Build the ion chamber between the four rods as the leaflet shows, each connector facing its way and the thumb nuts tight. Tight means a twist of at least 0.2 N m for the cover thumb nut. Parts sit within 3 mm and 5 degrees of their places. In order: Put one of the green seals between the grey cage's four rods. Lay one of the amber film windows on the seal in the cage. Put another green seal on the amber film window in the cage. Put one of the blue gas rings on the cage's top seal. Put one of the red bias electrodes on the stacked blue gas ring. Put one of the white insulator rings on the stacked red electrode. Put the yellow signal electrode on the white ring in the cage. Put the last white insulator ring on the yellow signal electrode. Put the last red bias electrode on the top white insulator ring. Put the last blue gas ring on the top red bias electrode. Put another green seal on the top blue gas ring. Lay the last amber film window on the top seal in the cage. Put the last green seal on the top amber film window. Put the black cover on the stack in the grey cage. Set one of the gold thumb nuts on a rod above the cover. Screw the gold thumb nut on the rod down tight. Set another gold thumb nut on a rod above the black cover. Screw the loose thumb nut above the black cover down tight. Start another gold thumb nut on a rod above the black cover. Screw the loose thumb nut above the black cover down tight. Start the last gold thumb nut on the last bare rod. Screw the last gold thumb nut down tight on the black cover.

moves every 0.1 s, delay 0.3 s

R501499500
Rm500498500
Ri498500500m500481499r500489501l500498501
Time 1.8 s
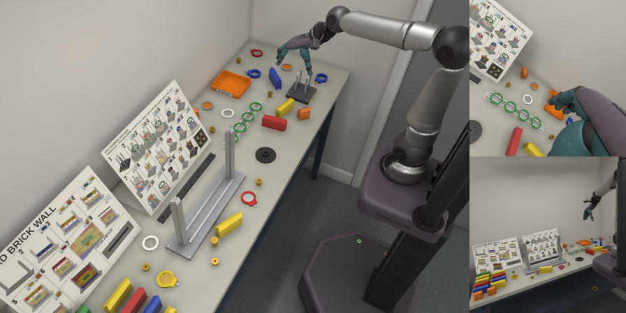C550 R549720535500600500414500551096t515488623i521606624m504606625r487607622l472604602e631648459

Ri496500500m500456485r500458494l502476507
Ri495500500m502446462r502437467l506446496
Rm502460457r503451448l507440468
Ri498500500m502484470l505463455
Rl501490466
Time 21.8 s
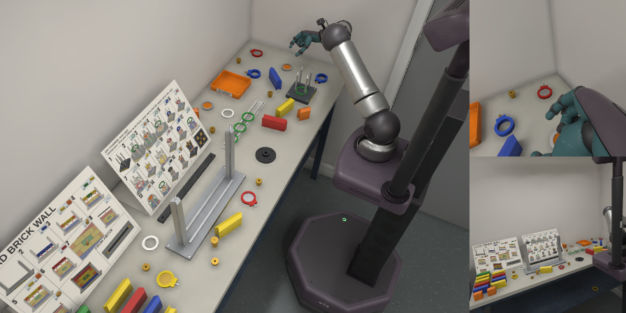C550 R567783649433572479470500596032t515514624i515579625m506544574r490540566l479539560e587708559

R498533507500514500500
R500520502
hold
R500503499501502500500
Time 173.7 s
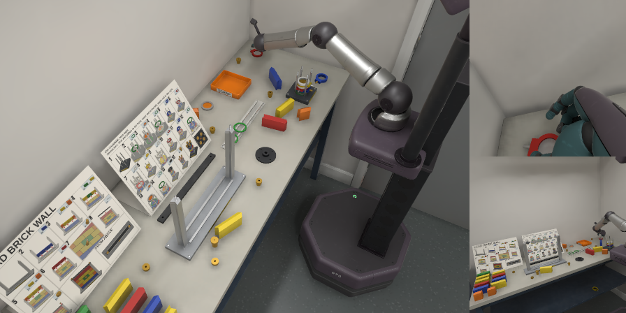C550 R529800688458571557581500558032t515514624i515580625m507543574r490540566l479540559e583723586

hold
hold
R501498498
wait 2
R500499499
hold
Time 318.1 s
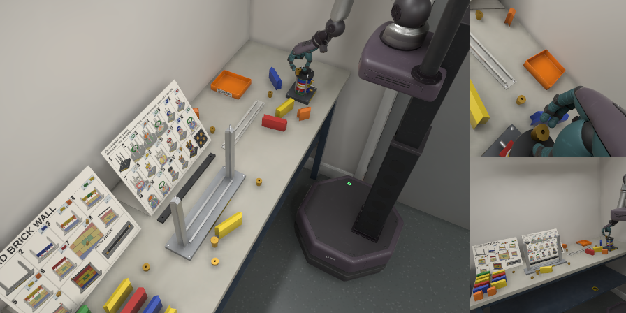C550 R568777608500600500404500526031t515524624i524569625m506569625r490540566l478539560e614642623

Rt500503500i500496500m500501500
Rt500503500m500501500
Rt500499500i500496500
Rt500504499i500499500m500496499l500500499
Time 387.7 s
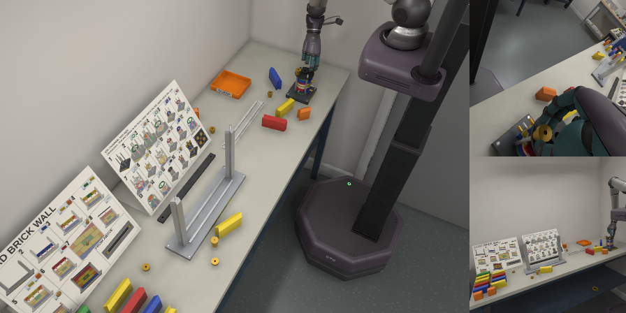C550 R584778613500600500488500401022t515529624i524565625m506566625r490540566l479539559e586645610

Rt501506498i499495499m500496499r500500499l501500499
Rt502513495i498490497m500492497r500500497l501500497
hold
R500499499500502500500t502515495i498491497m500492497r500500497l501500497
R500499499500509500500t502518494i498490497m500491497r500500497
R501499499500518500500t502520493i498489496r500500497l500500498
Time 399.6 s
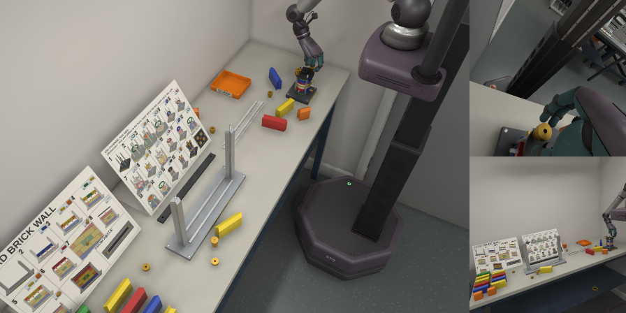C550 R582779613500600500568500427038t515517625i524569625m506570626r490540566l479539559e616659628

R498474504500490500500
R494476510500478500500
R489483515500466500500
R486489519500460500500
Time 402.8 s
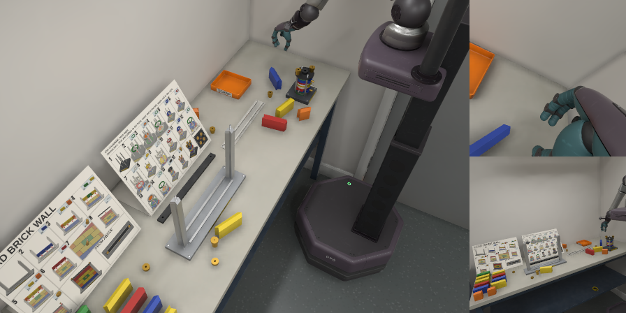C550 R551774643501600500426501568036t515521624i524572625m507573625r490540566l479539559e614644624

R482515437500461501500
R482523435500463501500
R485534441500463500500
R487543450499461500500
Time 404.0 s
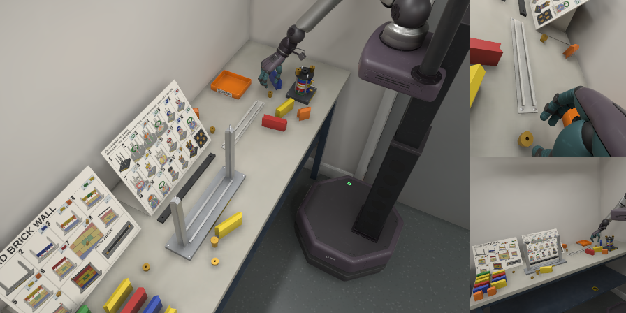C550 R539797607500600500411500454036t515521624i524572625m507573625r490540566l479539559e619678630

R500500499
hold
hold
R501506498
R502514498
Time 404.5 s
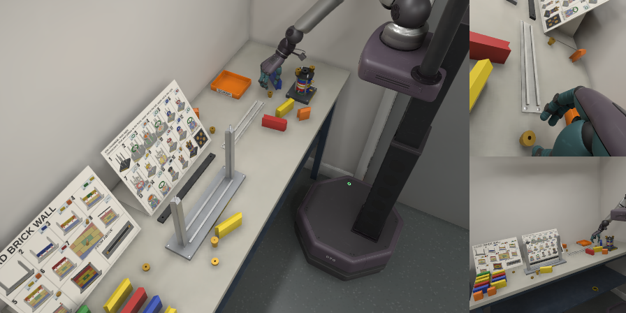C550 R539799607500600500414500449036t515521624i524572625m507573625r490540566l479539559e619681630

R503522498500499500500
R503525498
R502524498
R501521498
R501515499
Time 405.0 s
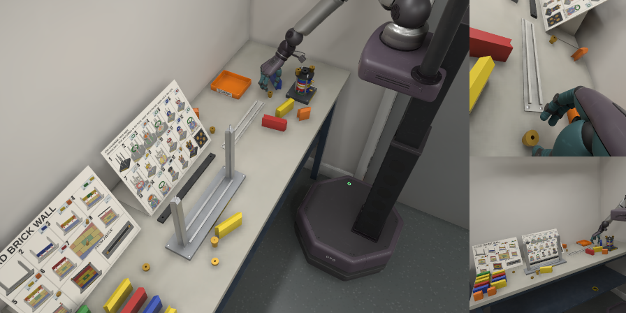C550 R539802607500600500414500449036t515521624i524572625m507573625r490540566l479539559e619684629

R501508499
R501503499
Rt500504500i500497500m500496500
Rt500505500i500496500m500495500
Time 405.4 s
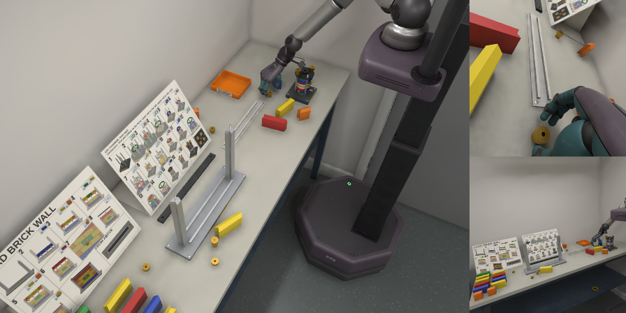C550 R539809607500600500415500448036t515521624i524572625m507573625r490540566l479539559e619691628

Rt500505500i500496500m500495500
Rt500504500i500496500m500495500
Rt500504500i500496500m500495500
Rt500504500i500496500m500495500
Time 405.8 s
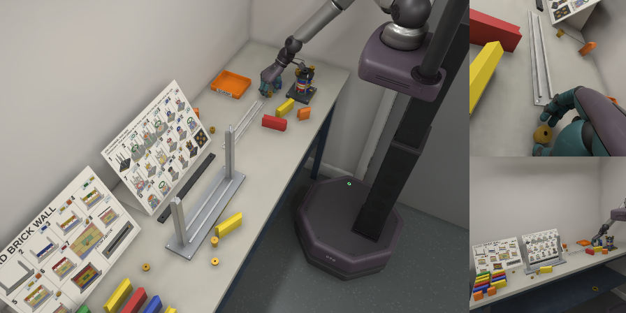C550 R539810607500600500415500448031t515524624i524570625m507569625r490540566l479539559e619692628

Rt500504500i500495500m500494500
Rt500499500i500495500m500499500
Ri500497500
Rt500509498i499498499m500495498r500500499
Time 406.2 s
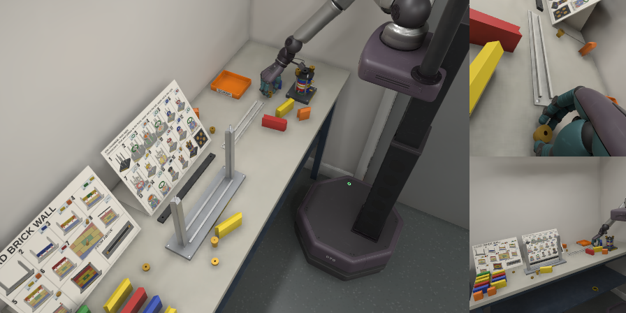C550 R539810607500600500415500448021t515528625i524565625m507564626r490540566l479539559e619692628

Rt501518495i499496498m499492497r500500497l500500497
Rt501516496l501500497
Rt501516495i499494498m499492497r500500497
Ri498493498r500500497l501501498
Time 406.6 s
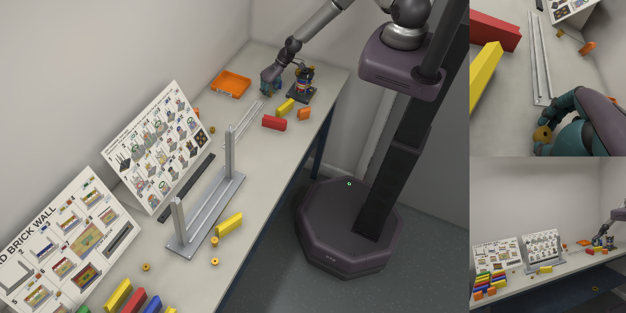C550 R539810607500600500415500448019t515528625i524562625m507562626r490540566l479539559e619692628

Rl500500498
Rt501514496r500500497l500500498
Rr500500497l500500498
hold
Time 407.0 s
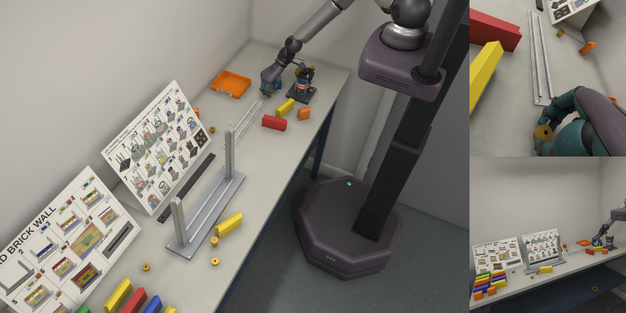C550 R539810607500600500415500448016t516531624i524563625m506562626r490540562l479540556e619692628

Rt500514496r499501498l500501498
hold
R501489499
R500477500500501500500i499493498r500501499l500501499
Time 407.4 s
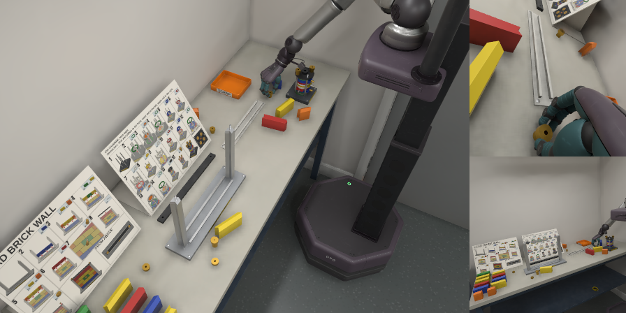C550 R539810607500600500415500448017t516531624i523563625m505562626r490540558l479540553e619692628

R500461505500508500500
R501449511500516500500
R501445525500521500500t500515495m500491496r500501499
R501447539500521500500t500517494i499491497l500500499
R501455553500519500500t500519494i499490497m500489495r500501499
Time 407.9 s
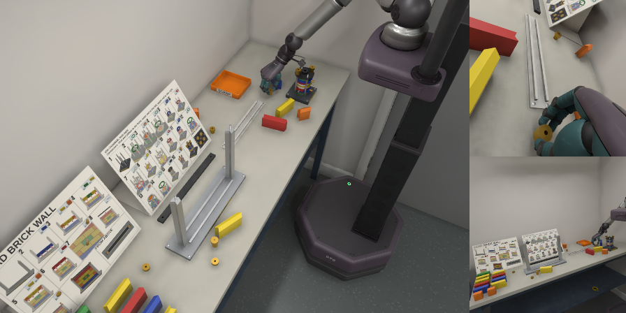C550 R539805607500600500414500450017t516531624i523563625m505562626r490541557l478541552e619687629

R500464562499518500500t500520493
R501472568499519500500
R503477571500522500500
R512477565500528500500t501518494i498492497
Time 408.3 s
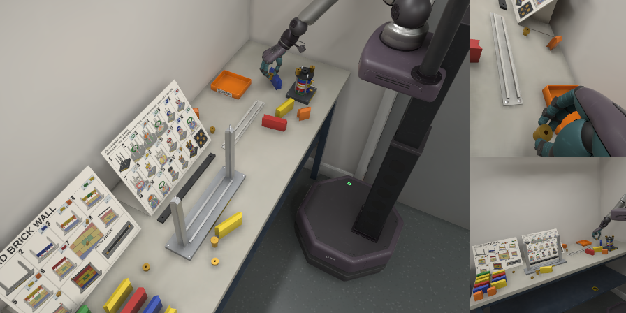C550 R539789617500600500405500469016t515531624i524562625m505562626r490542556l478542551e622670631

R522476554501535500500t500513496i498494498m500492496
R531476530501540500500
R537478505500543500500t501515496i499493498m500491496
R538482485500544500500t501517494i499492497
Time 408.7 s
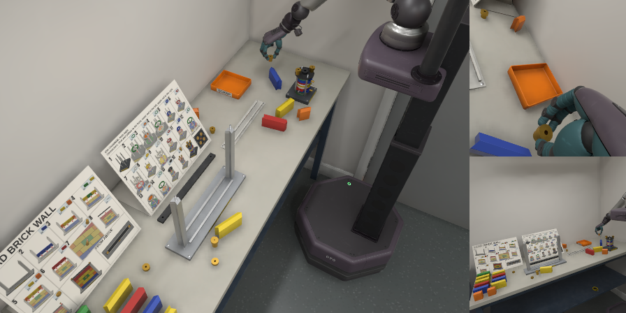C550 R540781638500600499400500492016t515531624i524562625m505562626r490543556l478542551e626665631

R537486473500544500500t501520494i499491497m500490496e480456484
R534489468501544499500t501520493i498491497m500489495e475465484
R533491465501545499500
R533492463501545499500
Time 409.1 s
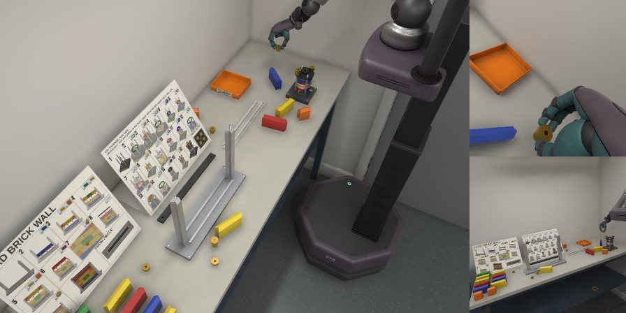C550 R550774644499600499406500535016t515531624i524562625m505561625r490543556l478542551e627650628

R534493462500544498500
R534494462500542498500
R533496462500539498500e480503496
R529501465500534498500
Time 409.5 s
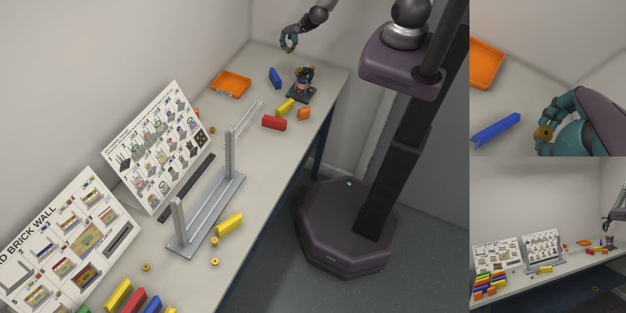C550 R559771634498600500433499574016t515531624i524562625m506562625r490543556l478542551e620641624

R524506471500527499500
R516507480500518499500
R509505488
hold
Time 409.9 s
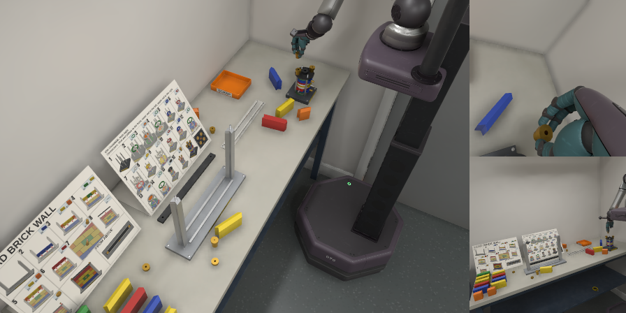C550 R569770623499600500470500595016t515531624i524562625m506562625r490543556l478542551e614641623

hold
hold
hold
hold
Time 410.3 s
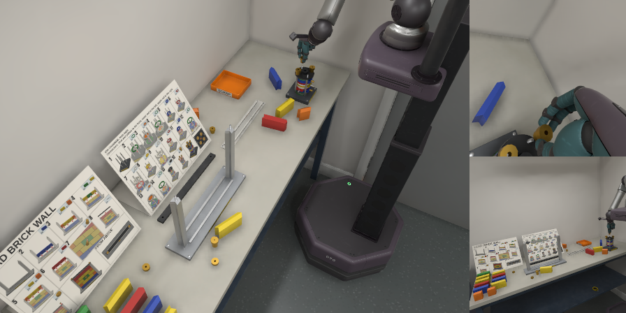C550 R573772619500600500485500599016t515531624i524562625m506562625r490543556l478542551e612644623

Re489494493
Re475486484
Re463480475
R500499499e456478469
Re454479465
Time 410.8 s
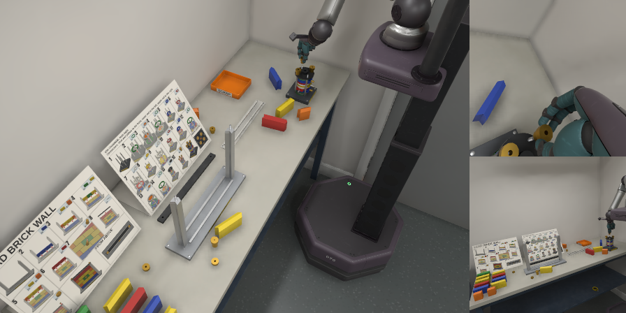C550 R573772618500600500486500599016t515531624i524562625m506562625r490543556l478542551e611644623

Re455482463
Re457484461
Re458488459
Re467491466
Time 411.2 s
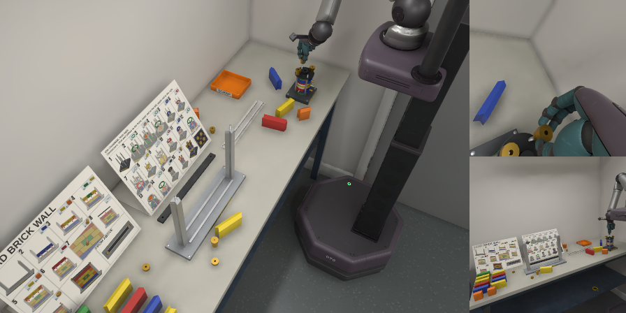C550 R573772618500600500485500599016t515531624i524562625m506562625r490543556l478542551e599638615

hold
hold
hold
hold
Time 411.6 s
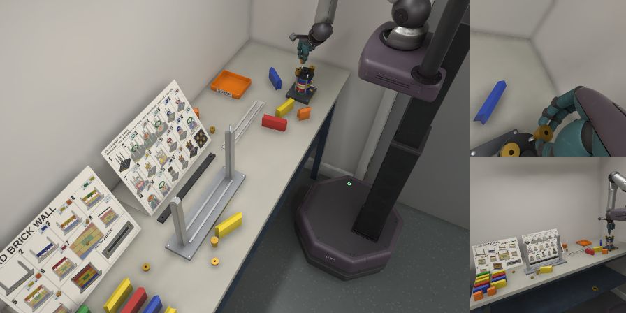C550 R573772618500600500485500599016t515531624i524562625m506562625r490543556l478542551e586634604

hold
R501502500501500500500
R502506500
R502509500502500500500
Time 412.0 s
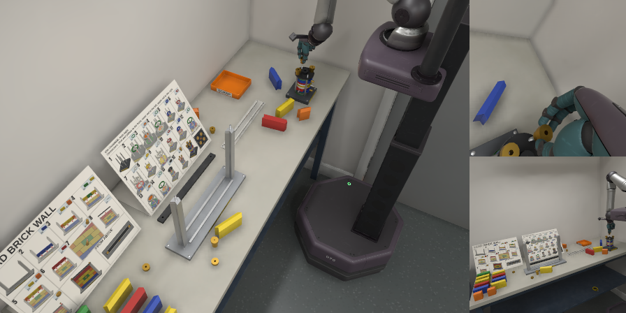C550 R573772618500600500486500599016t515531624i524562625m506562625r490543556l478542551e584633601

R502509500
R502508500
R501506500
R501505500
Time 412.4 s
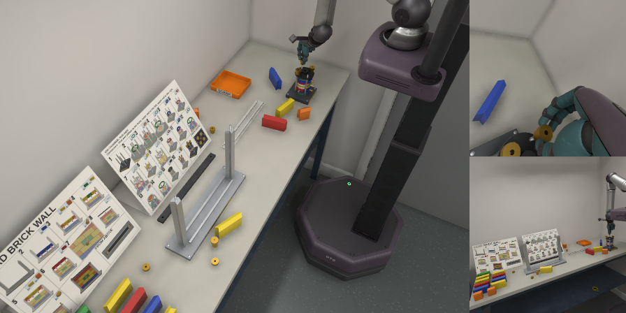C550 R573774618500600501486499599016t515531624i524562625m506562625r490543556l478542551e583635602

R501505500
R501504500t501516495i498492497m500490496
Rt500513496i499493498m501492497
hold
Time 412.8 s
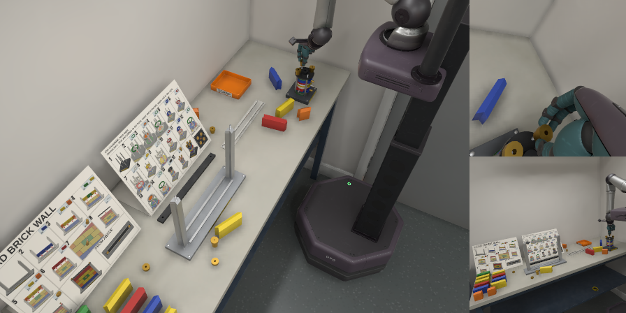C550 R573776618500600502486499599016t515531624i524562625m506562625r490543556l478542551e582638602

Rm500492497
Rt501514496
hold
R501500499
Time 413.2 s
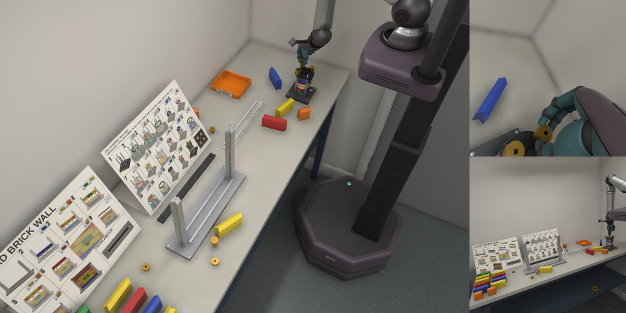C550 R573777618500600502486498599017t514530624i524562625m507562625r490543556l478542551e582639603

R501502499
R501504499501502500500
R501504500501509500500
R501503500500519500500
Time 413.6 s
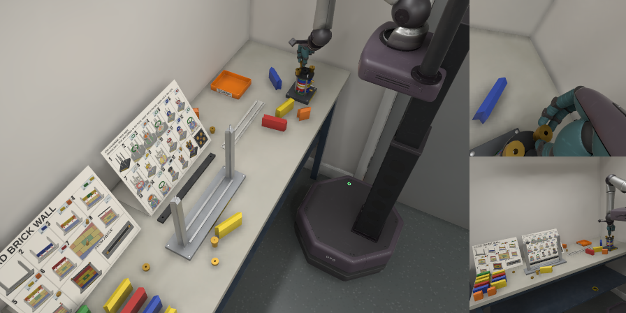C550 R573777618500600502486498599017t514530624i524562625m506562625r490543556l478542551e582639603

R501501500500533501500
R501500501500544501500t501516496i498493498e491502492
R501499500500552500500t502518494i498492497m500491496
R501499500500557500500t502521493i498492497m500490496e502508506
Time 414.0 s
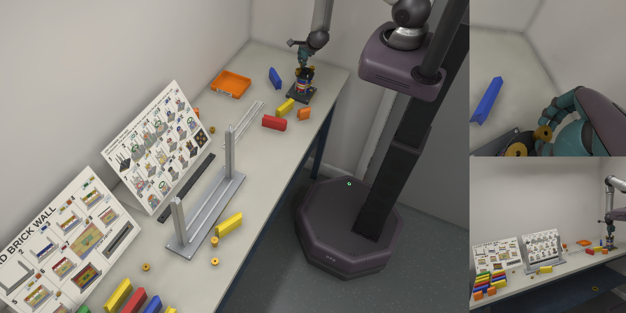C550 R573778618500600502497498600017t515530624i524561625m506561625r490543556l478542551e580640602

R500500499500559500500t502522493i498492497
R501500499499559500500
R501500499499559500500
R501500500499559500500
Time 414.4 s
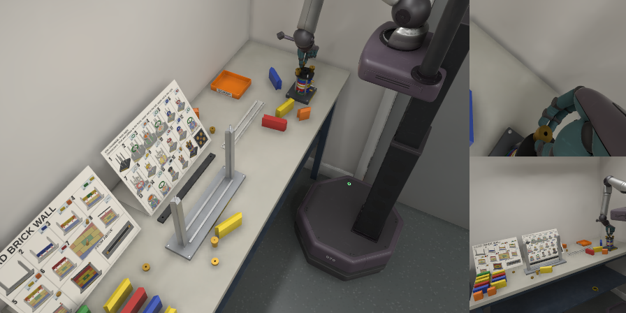C550 R573778619501600502549498587016t515530624i523561625m506561625r490543556l478542551e578641600

R501499500499559500500
R501499500499559500500
R501499500499559500500
R501499500499558500500
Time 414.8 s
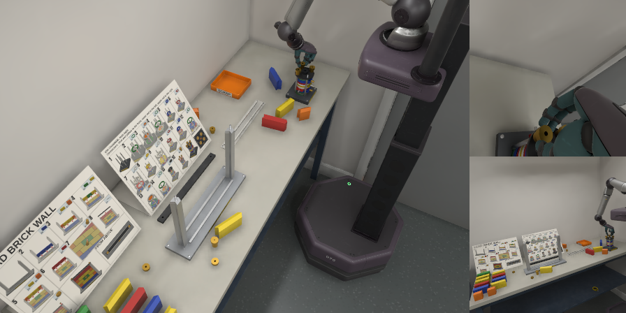C550 R573778619502600502591498542017t514530624i523561625m506561626r490543556l478542551e582646606

R501499500499550500500
R501499500499540500500t503516495i499493498m499492496
R501499500500526500500t501505499i500498500m500497499
Rt500499500i500501500m500501500
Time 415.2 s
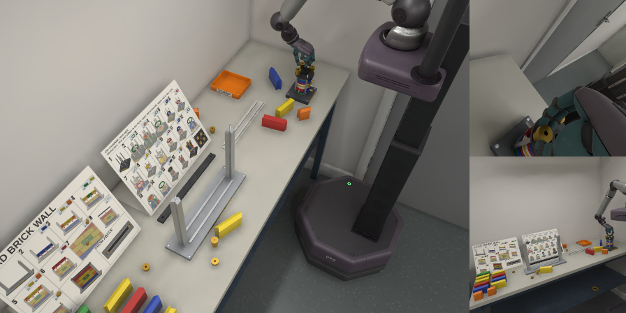C550 R573778619502600500598498481016t514530624i523562625m507561626r490543556l478542551e588652614

Rt500497500i500503500m501503500
Rt500495500i499505500m500504500
Rt501494500i500507500m500508500r500500503l500499504
Rt501497500i500504500m500506499r500499504l500499503
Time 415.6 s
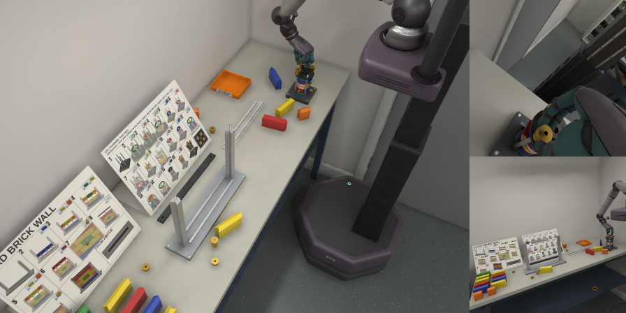C550 R573778619502600499589498454020t514529625i523563625m506563626r490543556l478542551e593654618

Rm500502499r500498507l501498505
Rr500499504l500500503
Ri501500500r500500504l500501503
Rr500500502l500500502
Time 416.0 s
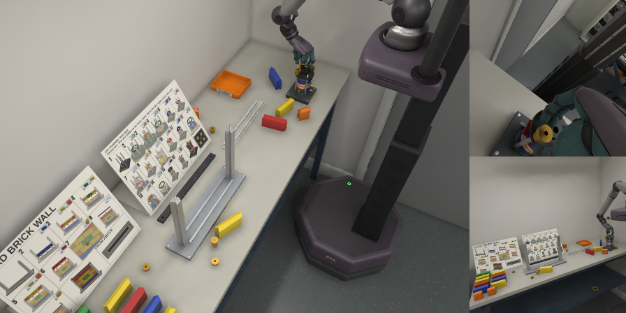C550 R573778619502600499588498453031t514524624i523569625m506570625r490542559l478541554e594654618

Rr500500502
Rr500500502
Rl501500501
Rr500499501
hold
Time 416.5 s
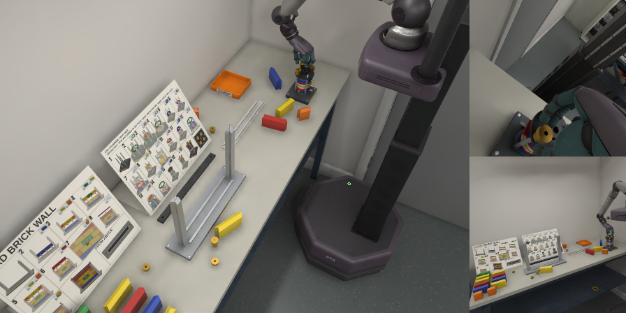C550 R573778619502600499589498453031t514524624i524569625m506569625r490541565l478540558e594654618

R501499500500499501500l500499501
R500495499500492501500
R500491499501482502500
R500490498501462502500
R500491498501444501500
R500494498500431500500
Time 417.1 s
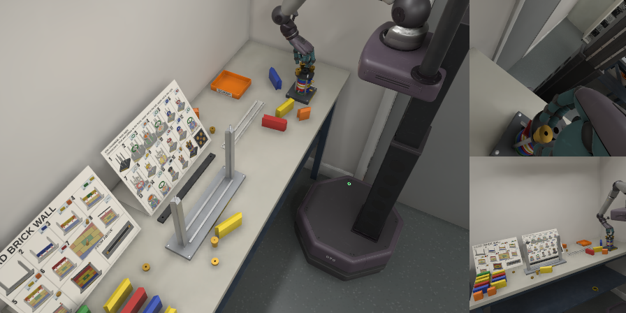C550 R573778619501600499590499457031t515524624i524569625m506569625r490540566l479539559e594654618

R500496498500425500500e473474469
R500498498500422500500
R501498498500422500500
R501499498500423499500
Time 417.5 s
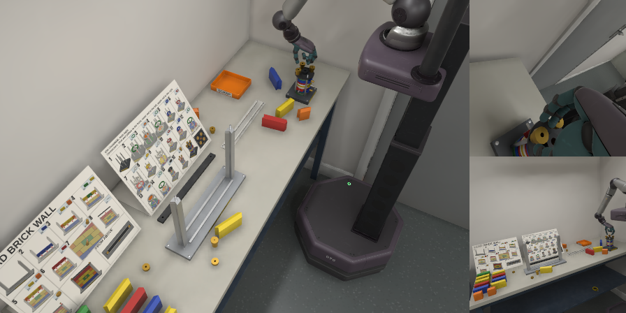C550 R573775619500600500599500512031t515524624i524569625m506569625r490540566l478539559e589648613

R502499498500425499500
R502499497500428500500
R503499496500432500500
R503500496499435500500
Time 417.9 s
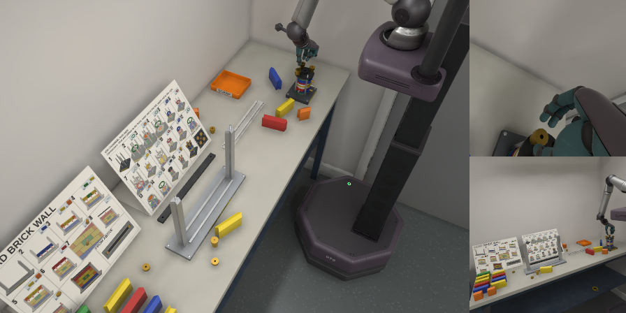C550 R573775619500600501558500581031t515524624i524569625m506569625r490540566l478539559e582640603

R502501496499436500500
R502501497499436500500
R502500497499436501500
R502500498499436501500e553500538
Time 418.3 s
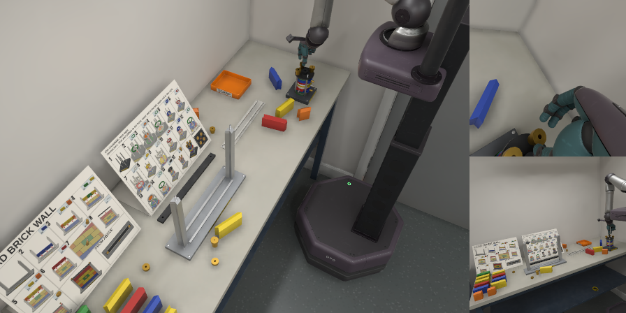C550 R573775619501600501489499599031t515524624i524569625m506569625r490540566l478539559e581636601

R503499499499437501500
R503499500500439501500
R504499500500443501500
R504499501500448501500
